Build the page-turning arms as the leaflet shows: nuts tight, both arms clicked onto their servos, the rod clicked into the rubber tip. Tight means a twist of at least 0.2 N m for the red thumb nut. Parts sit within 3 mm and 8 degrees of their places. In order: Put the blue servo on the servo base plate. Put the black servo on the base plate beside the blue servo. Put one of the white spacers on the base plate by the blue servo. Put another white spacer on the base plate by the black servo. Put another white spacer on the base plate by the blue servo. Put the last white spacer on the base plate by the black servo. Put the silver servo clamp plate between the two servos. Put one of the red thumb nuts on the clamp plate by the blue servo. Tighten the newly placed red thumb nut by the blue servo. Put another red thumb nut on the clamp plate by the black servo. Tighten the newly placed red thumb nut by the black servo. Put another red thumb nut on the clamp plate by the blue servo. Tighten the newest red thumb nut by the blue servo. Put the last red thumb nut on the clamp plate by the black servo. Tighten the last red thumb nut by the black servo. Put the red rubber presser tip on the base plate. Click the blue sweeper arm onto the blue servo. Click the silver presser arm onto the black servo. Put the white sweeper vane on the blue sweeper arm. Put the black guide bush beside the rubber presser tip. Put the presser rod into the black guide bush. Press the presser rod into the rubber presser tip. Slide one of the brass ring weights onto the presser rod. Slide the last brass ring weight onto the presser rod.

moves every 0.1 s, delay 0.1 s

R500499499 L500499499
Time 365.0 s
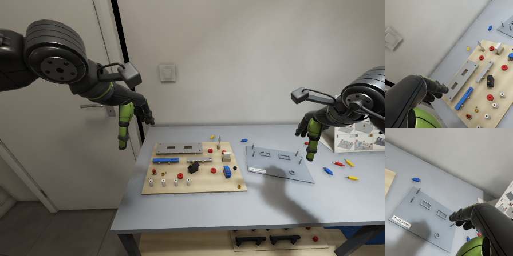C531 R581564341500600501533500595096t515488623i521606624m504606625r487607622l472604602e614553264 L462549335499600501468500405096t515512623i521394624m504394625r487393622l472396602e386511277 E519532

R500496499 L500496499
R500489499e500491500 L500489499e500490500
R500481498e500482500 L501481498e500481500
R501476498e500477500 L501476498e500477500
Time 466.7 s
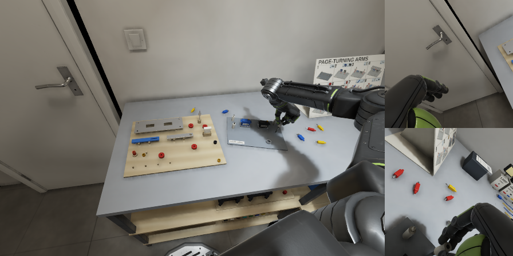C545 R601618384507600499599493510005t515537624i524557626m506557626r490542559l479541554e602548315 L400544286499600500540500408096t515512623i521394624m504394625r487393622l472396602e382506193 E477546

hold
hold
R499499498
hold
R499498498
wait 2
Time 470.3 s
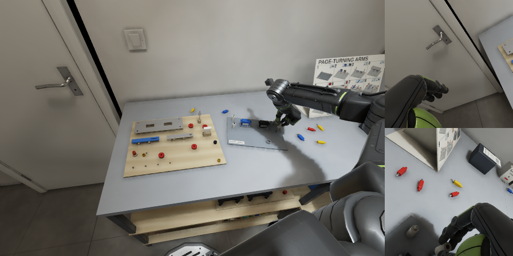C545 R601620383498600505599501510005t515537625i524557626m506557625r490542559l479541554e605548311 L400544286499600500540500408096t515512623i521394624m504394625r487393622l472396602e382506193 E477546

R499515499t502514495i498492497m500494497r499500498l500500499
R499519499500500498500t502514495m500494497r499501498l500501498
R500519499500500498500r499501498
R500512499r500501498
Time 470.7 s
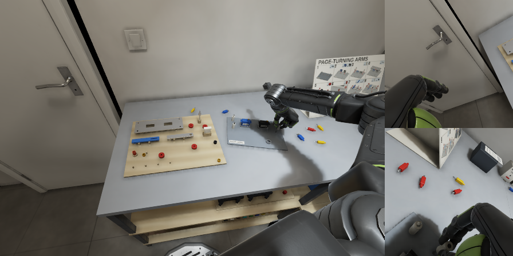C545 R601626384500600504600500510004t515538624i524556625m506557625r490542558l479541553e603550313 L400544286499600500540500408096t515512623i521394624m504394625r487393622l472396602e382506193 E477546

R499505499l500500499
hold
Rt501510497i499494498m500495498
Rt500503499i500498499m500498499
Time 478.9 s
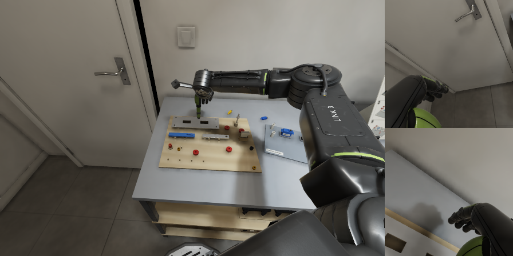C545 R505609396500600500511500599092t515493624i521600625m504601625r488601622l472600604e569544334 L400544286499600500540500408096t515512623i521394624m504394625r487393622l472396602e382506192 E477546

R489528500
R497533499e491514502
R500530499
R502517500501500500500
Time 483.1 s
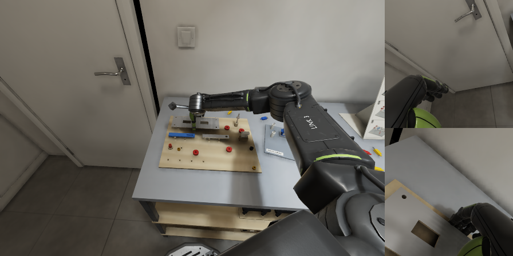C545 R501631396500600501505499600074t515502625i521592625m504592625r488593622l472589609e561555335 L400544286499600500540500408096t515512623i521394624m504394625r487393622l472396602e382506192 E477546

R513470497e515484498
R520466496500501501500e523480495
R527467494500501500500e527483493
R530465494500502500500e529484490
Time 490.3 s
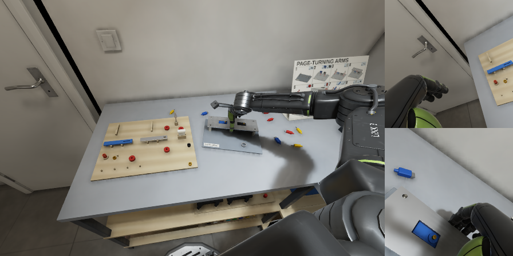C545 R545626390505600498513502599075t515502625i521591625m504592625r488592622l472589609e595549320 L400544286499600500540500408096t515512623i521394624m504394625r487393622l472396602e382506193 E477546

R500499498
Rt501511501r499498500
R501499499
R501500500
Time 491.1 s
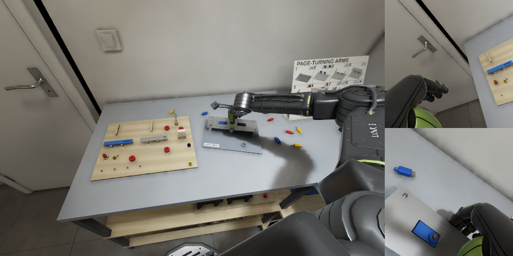C545 R545627390505600498513502599075t516502625i521591625m504592625r487592622l472589609e595549320 L400544286499600500540500408096t515512623i521394624m504394625r487393622l472396602e382506193 E477546

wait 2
R500499499t500505500i500497500m500499500r500499500
Rt499500500i500499500m500499500r500500501
Rt500498500i500502500m500502500r500502500l500502499
Rt500496500i500504500m500505500r500504500l500504499
Rt500494500i500506501m500509500r500508499l500510496
Rt500494500i500507500r500507500
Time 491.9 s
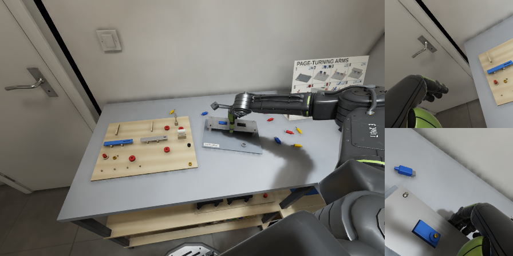C545 R545627390505600498513502599081t516498625i521595625m504595626r487595622l472592608e595550321 L400544286499600500540500408096t515512623i521394624m504394625r487393622l472396602e382506193 E477546

Rt500497500m500504500l500507497
hold
R500490499
R500473499
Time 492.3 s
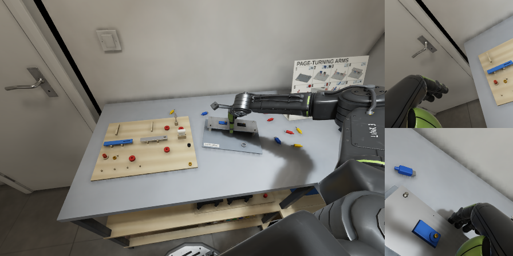C545 R545627389505600498513502599092t516493625i521600625m504601626r487601622l472600604e595549321 L400544286499600500540500408096t515512623i521394624m504394625r487393622l472396602e382506193 E477546

R500470499
R500483499
hold
hold
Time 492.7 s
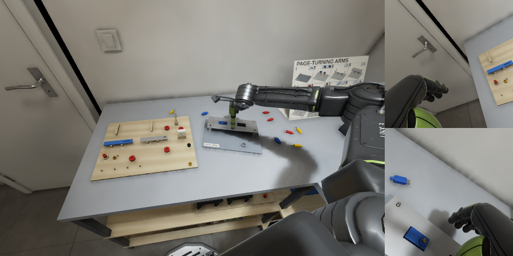C545 R545619390505600498513502599092t516494625i521601625m504601626r487601622l472601604e597547319 L400544286499600500539500408096t515512623i521394624m504394625r487393622l472396602e382506193 E477546

hold
Rt499499500
Rt499498499i501501500m500501500r500493500l500498501
Rt500496499i502503500m501503500r500464493l502480505
Rt500496499i502505499m502505500r502444471l506450496
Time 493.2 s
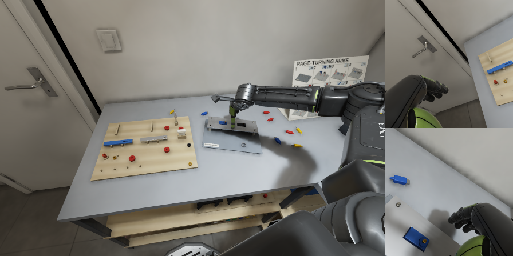C545 R545619390505600498513502599093t515493624i521601625m504601626r487600622l472600605e597547319 L400544286499600500540500408096t515512623i521394624m504394625r487393622l472396602e382506193 E477546

Rt500496499i502504499m502505500r502452452l507441469
Rr503475453l505462452
Rl502487463
Rl500502483
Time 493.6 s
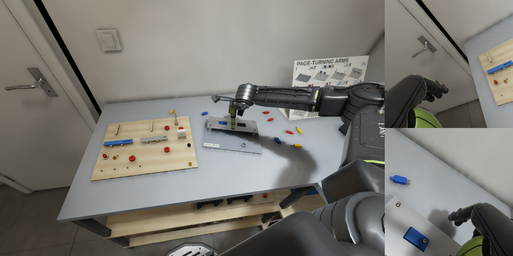C545 R545619390505600498513502599096t515488623i524606624m506606626r490541577l479538578e597547319 L400544286499600500540500408096t515512623i521394624m504394625r487393622l472396602e382506193 E477546

hold
R499495499r500500499l500501497
R498488498
R490486494t500505501i500495501m500495499
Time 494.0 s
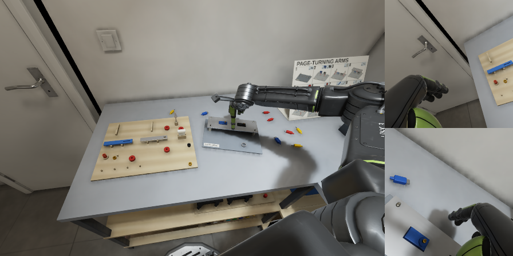C545 R545618390505600498513502599096t515488623i524606624m506606626r490540567l478539561e597547319 L400544286499600500540500408096t515512623i521394624m504394625r487393622l472396602e382506193 E477546

R478490488501499500500e493493505
R468495484501498501500t500508501i500493501m500489500
R465497483500498501500t500507500i500494500m500494500
R464499482500498501500t500508501i500493501m500498501
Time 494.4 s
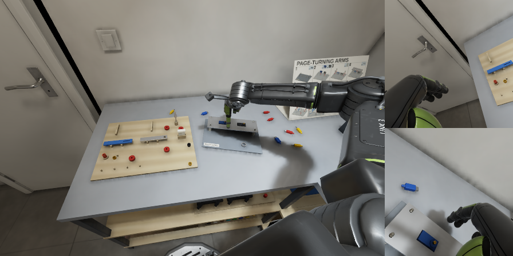C545 R537614385504600499511501599092t515493624i524600625m506600625r490540566l478539560e594545321 L400544286499600500540500408096t515512623i521394624m504394625r487393622l472396602e382506193 E477546

R462499481500498501500t500510501m500496500r500501499l501500499
R459499480500498501500t500505500i500496500m500495500e475497515
R456499478t500509500i500491500m500488500
R454499477500498500500t500509499i500492499m500488500
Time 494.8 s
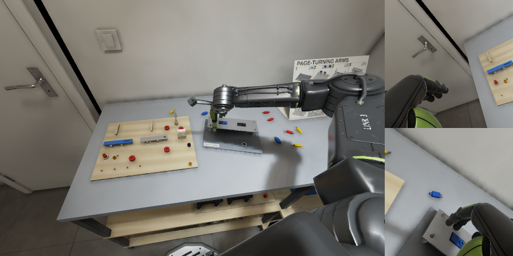C545 R520614378503600499508501600074t515504625i524593626m506594625r490540566l479539559e586544327 L400544286499600500540500408096t515512623i521394624m504394625r487393622l472396602e382506193 E477546

R452499476500498501500t500510500i500491500m500488500r500500501
R452499476500498501500t500510500i500490500m500488500e463500514
R455499478500498501500t500508500i500489500m500495500e461498512
R459499480500498501500t500502500i500495500m500495500
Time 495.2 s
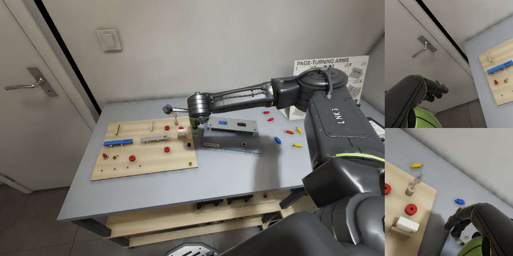C545 R499614368502600499506501600051t515514625i524582626m506579625r490540566l479539559e570545333 L400544286499600500540500408096t515512623i521394624m504394625r487393622l472396602e382506193 E477546

R462498481500498501500t500502500i500495500m500497500
R464499482500498501500t500502499i500497499m500498499
R463500482501498501500t501513497i500492498m500494498r500500498l500500499
R467505483501498501500t500503500i500497500m500498500r500500499l500499500e467504502
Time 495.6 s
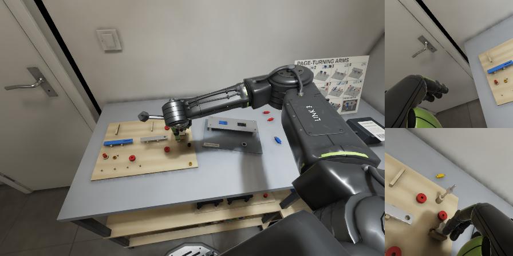C545 R482614359501600499503501600040t515519624i524574626m506574625r490540566l479539559e555546337 L400544286499600500540500408096t515512623i521394624m504394625r487393622l472396602e382506193 E477546

R476512487t501511498i500494499m500494499r500500498l500500499e473506500
R486519492500499501500t500495501i500503501m500502501r500500501l500500501e485510500
R496525497
R501521499
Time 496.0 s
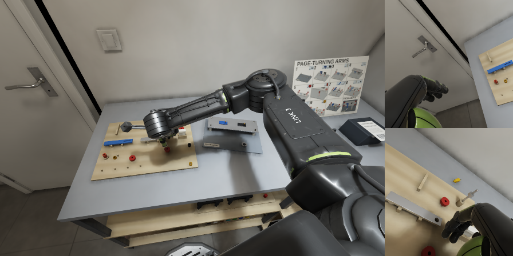C545 R470620354500600500501500600029t515526623i524570625m506570625r490540565l479539559e543550337 L400543286499600500539500408096t515512623i521394624m504394625r487393622l472396602e383506193 E477546

R501509500i500502500
hold
R501499499 L501499499
hold
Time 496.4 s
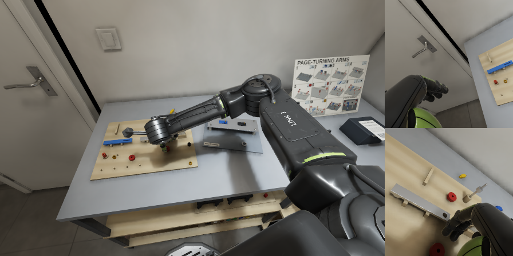C545 R470624354500600500501500600036t515521624i524573625m506573625r490540566l479539560e542551337 L400543286499600500539500408096t515512623i521394624m504394625r487393622l472396602e383505193 E477546

hold
hold
R502499500
R502499500
hold
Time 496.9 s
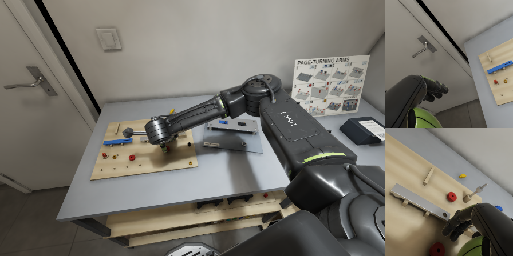C545 R470624354500600500501500600037t515521624i524573625m506573625r490540566l479539560e543551337 L400543286499600500539500408096t515512623i521394624m504394625r487393622l472396602e383505193 E477546

hold
R501507500
R501515501500501500500
R501515501
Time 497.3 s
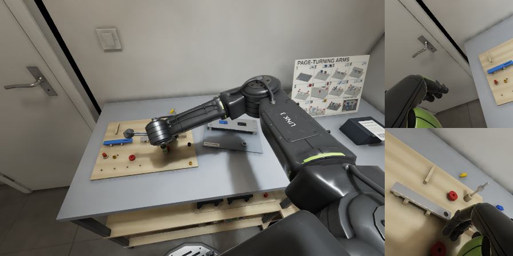C545 R470626354500600500501500600037t515521624i524573625m506573625r490540566l479539560e543552337 L400543286499600500539500408096t515512623i521394624m504394625r487393622l472396602e383505193 E477546

R501511500
R501505499
hold
hold
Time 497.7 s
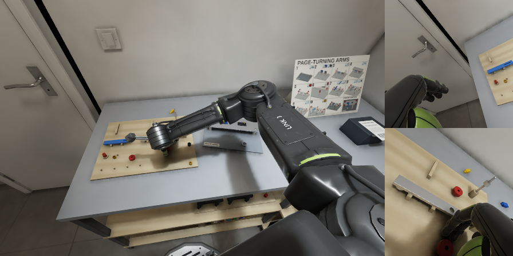C545 R470631354500600500501500600037t515521624i524573625m506573625r490540566l479539560e542556336 L400543286499600500540500408096t515512623i521394624m504394625r487393622l472396602e383505193 E477546

Rt500504500i500495500m500495500
hold
Rt500504500
Rt500503500i500495500m500495500
Rt500503500
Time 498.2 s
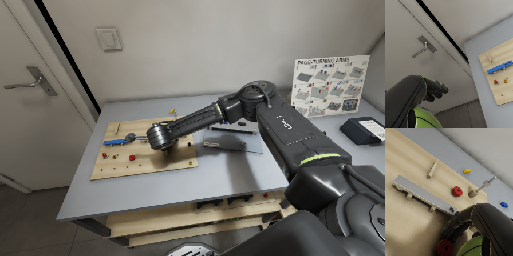C545 R470631354500600500501500600028t515525624i524568625m506568625r490540566l479539560e542556336 L400543286499600500539500408096t515512623i521394624m504394625r487393622l472396602e383505193 E477546

Rt500503500i500495500m500495500
Rt500503500i500495500m500495500
Rt500503500i500495500m500495500
Rt500501500i500499500m500500499
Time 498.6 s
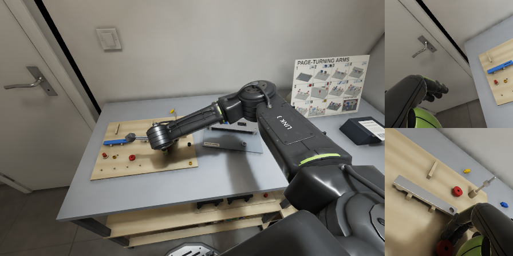C545 R470630354500600500501500600021t515527624i524563625m506563625r490540566l479539560e542556336 L400543286499600500540500408096t515512623i521394624m504394625r487393622l472396602e383505193 E477546

Rt500506499i500499499m500499499r500500499l500500499
Rt501510497i499497498m500497498r500500497l500500497
Rt501511497i499496498m500495498l501500497
Rt500509498i499495499r500500497
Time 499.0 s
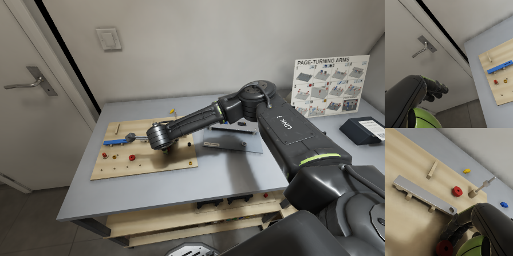C545 R470630354500600500501500600019t515528624i524563625m506563625r490540565l479539559e542556336 L400543286499600500539500408096t515512623i521394624m504394625r487393622l472396602e383505193 E477546

Rt500506499m500495499r500500497l501501498
Rl500500498
Ri499496499m500496499r500500497l500500498
Rt501508498r500500497l500500498
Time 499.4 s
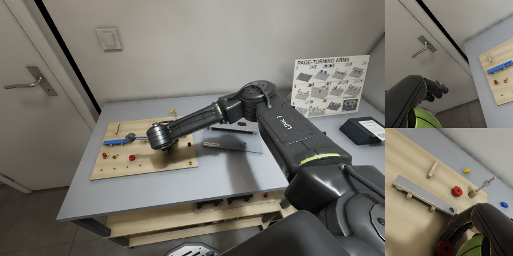C545 R470631354500600500501500600019t515528624i524562625m507562625r490540561l479540555e542556336 L400543286499600500540500408096t515512623i521394624m504394625r487393622l472396602e383505193 E477546

R501498500
R501496500i500497499r500501498l500501498
R501490500
R501482499
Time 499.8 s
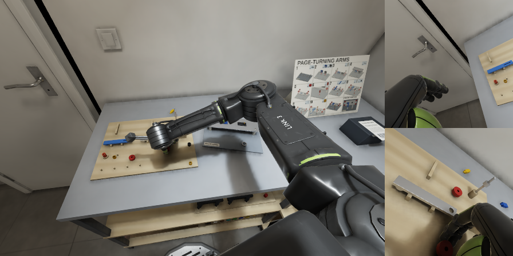C545 R470630354500600500501500600019t515528624i524562625m507562625r490541558l479540553e542555336 L400543286499600500539500408096t515512623i521394624m504394625r487393622l472396602e383505193 E477546

R501477499r499501499l500501499e502487501
R501476500e503485501
R502477502e505485501
R505478503r500501499
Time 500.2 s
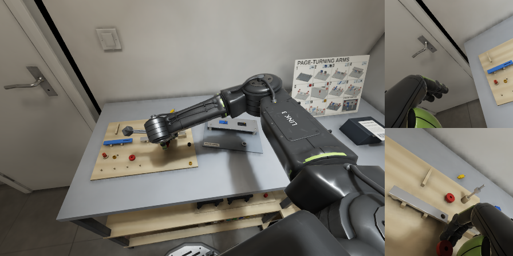C545 R470621354500600500501500600019t516528624i524562625m507562625r490542557l478541552e543550337 L400543286499600500539500408096t515512623i521394624m504394625r487393622l472396602e383505193 E477546

R509479506500498500500
R513483509500496500500
R517490513500491500500
R521494518500486501500
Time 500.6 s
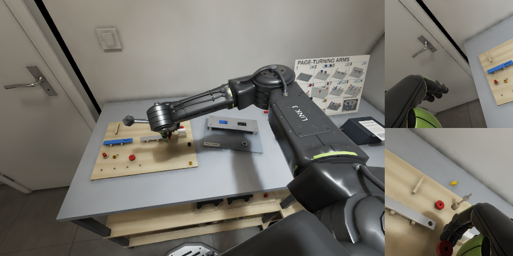C545 R474613357500600500498500600019t516528624i524562625m507562625r490542557l478541552e548545337 L400543286499600500539500408096t515512623i521394624m504394625r487393622l472396602e383505193 E477546

R527497522500482501500
R531499525500481500500e543495492
R535500528500481500500t501509498i499496499m499496498e540497490
R538499532500482500500t501510498m499495498r500501499e542498487
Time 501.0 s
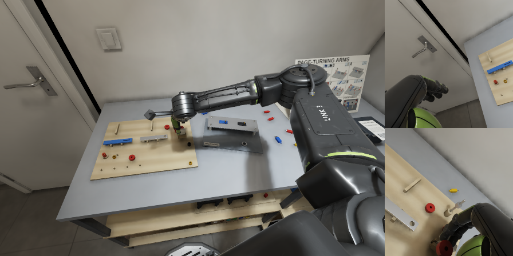C545 R484612366500600500474500596019t516528624i524562625m507562625r490542557l478541552e565544335 L400543286499600500539500408096t515512623i521394624m504394625r487393622l472396602e383505193 E477546

R540499534500482501500t501511498i499495499l500500499e538500486
R541499534500481500500t501511497e530499487
R540499533500481500500
R537499531501481501500
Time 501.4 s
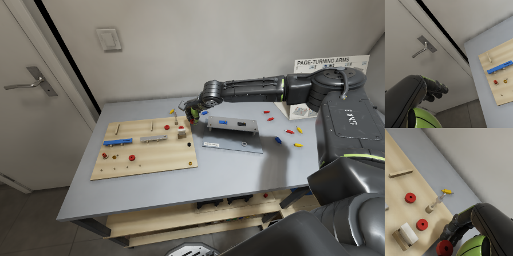C545 R501612381500600499448500585018t516529624i524562626m506562625r490543556l478542551e580543329 L400543286499600500540500408096t515512623i521394624m504394625r487393622l472396602e382505193 E477546

R534498529501481500500
R532499527500481499500
R527504523500483500500
R521513517501487501500
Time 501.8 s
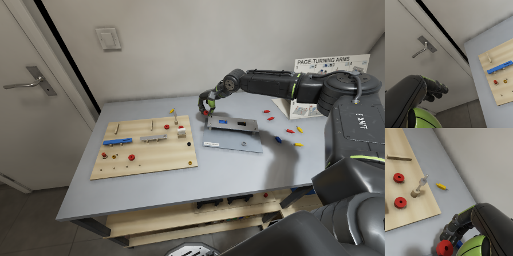C545 R516611395500600499426500568018t516529624i524562626m506562625r490543556l478541551e585546327 L400542286499600500539500408096t515512623i521394624m504394625r487393622l472396602e382505193 E477546

R514516510501491500500
R506513504
R501507500t500508498
R500503498t500506499i499496499m500496499
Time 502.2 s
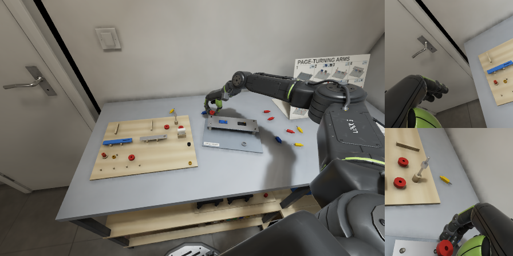C545 R522617400499600500418500557018t516529624i524562626m506562625r490543556l478541551e584552327 L400542286499600500540500408096t515512623i521394624m504394625r487393622l472396602e382505192 E477546

hold
hold
Rt500508498
hold
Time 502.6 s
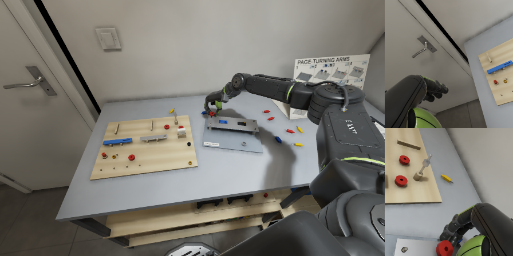C545 R522619400500600500418500557019t516528624i523562626m506562625r490543556l478541551e584552328 L400542286499600500539500408096t515512623i521394624m504394625r487393622l472396602e382505192 E477546

hold
R499498499
hold
hold
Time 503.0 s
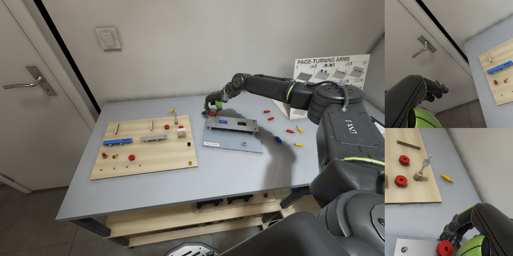C545 R522618400500600500418500557019t515528624i523562626m506562626r490543556l478541551e584552328 L400542286499600500539500408096t515512623i521394624m504394625r487393622l472396602e382505192 E477546

hold
R499501499500500501500
R498502499
R499502499
R500501499
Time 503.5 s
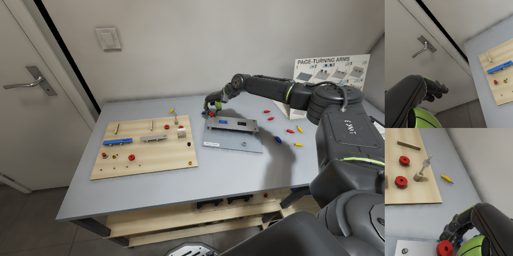C545 R522619400499600500418499557019t515528624i523562626m506562626r490543556l478541551e583553328 L400542286499600500539500408096t515512623i521394624m504394625r487393622l472396602e382505192 E477546

hold
R500500499
R500501499
R500502499
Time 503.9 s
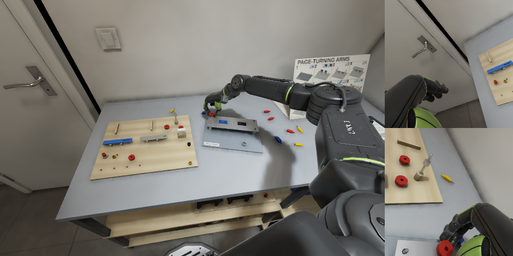C545 R522620400499600500418499557019t515528624i523562626m506562626r490543556l478541551e583553328 L400542286499600500539500408096t515512623i521394624m504394625r487393622l472396602e382505193 E477546

R500501499500503500500e499496501
R500501499500507500500t500509498m500496498
R500499499500511500500t500508498i500497499
R500499499500513500500
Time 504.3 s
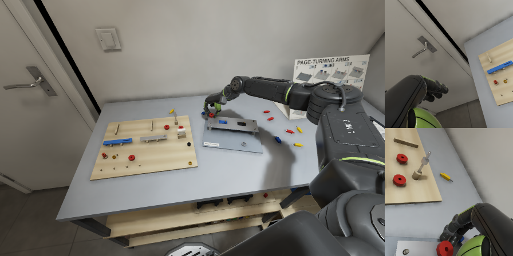C545 R522621400499600500421499561018t515528624i523561625m506562625r490543556l478541551e583552328 L400543286499600500540500408096t515512623i521394624m504394625r487393622l472396602e382505193 E477546

R500499499500514500500t502508498
R500498499500514500500
R500499499500512500500
R500499499500510500500
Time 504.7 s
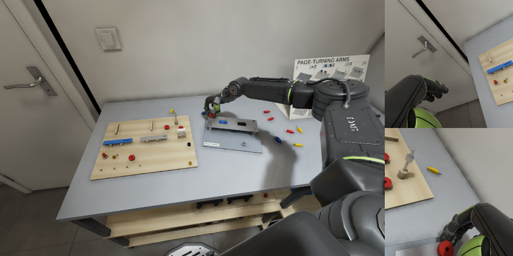C545 R522621400499600500435499576018t514528624i524561625m506562625r490543556l478541551e584549327 L400543286499600500539500408096t515512623i521394624m504394625r487393622l472396602e382505193 E477546

hold
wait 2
Rt501504499i500499499m500498499
Rt499500500i500499500m500499500
Rt500498500i500502500m500502500
